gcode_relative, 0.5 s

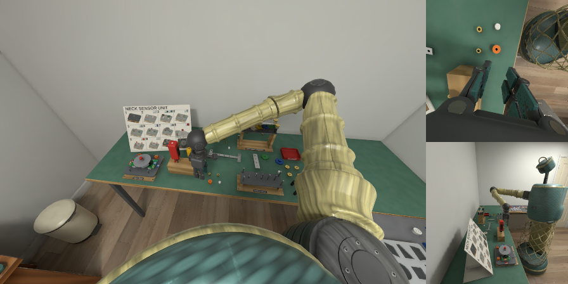R 533 -152 100, -1 0 -100, -76 65 1, 33. Base. Head -24 44. Camera 125 -35 724, 66 -30 -69, -41 -91 0

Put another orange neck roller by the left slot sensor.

G91 G1 X-7.4 Y-23.0 Z-44.8 A0.2 B-0.1 C3.5 S32.8
